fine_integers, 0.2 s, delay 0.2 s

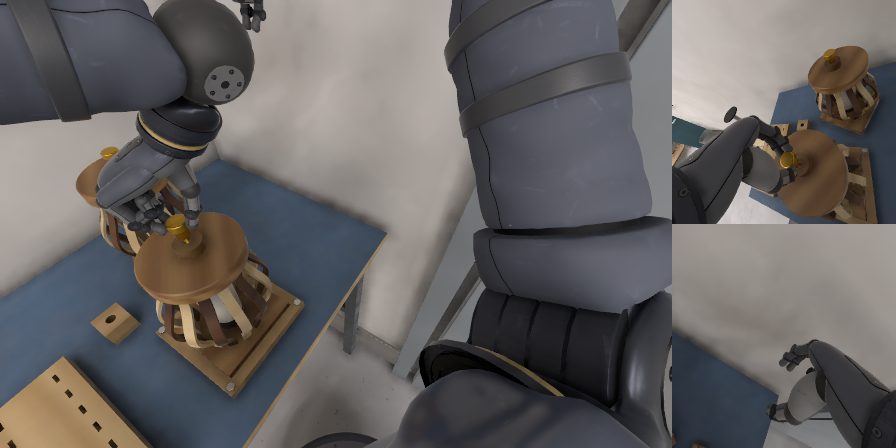R 596 -238 453, 0 0 -100, 33 -94 0, 58, tips 15 10 125, 24 83 126, 6 84 126, -10 40 66, -22 39 59. L 443 -46 298, 0 0 -100, -56 -83 0, 20, tips 15 -28 124, 24 -63 126, 6 -63 125, -10 -43 56, -22 -42 51. Base. Camera 113 -49 570, 53 -42 -73, -62 -79 0
59567,-23778,45285,30936,5284,-18,5847,1472,999,12460,2377,8335,12572,619,8356,12557,-987,4033,6589,-2167,3927,5923,44301,-4563,29783,-29995,9280,16,2006,1546,-2767,12429,2369,-6289,12560,595,-6258,12544,-1016,-4311,5584,-2219,-4183,5121,0,0,0

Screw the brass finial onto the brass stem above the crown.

59587,-23752,45282,30932,5284,-18,5877,1483,934,12458,2375,8353,12573,615,8425,12554,-987,4033,6594,-2149,3929,5934,44396,-4440,28927,-30001,9268,15,506,1561,-3633,12219,2288,-5820,12439,586,-5776,12352,-1024,-4327,5543,-2169,-4189,5171,-9,0,0
